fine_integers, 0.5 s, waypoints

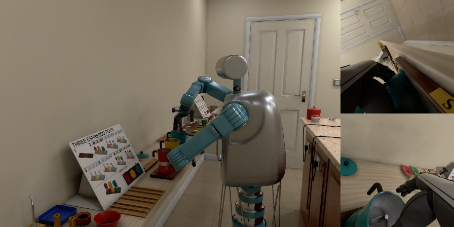R 442 -192 183, 0 0 -100, 59 -81 0, 96, tips 17 -13 123, 23 104 125, 7 106 125. L 431 -185 46, 90 -26 -34, 28 96 1, 88, tips 16 6 124, 23 -99 125, 5 -97 125. Base. Camera -18 1403 551, 30 -94 -16, -95 -31 0
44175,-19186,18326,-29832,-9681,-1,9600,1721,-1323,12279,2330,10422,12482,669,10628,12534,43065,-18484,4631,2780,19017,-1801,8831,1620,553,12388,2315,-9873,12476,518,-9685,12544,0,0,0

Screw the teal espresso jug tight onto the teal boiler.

44222,-19222,18666,-29836,-9675,5,9600,1611,-1204,12305,2353,10637,12394,675,10631,12532,42968,-18470,4746,2704,18935,-1734,9542,1619,1288,12288,2325,-10579,12423,618,-10666,12548,-10,4,0
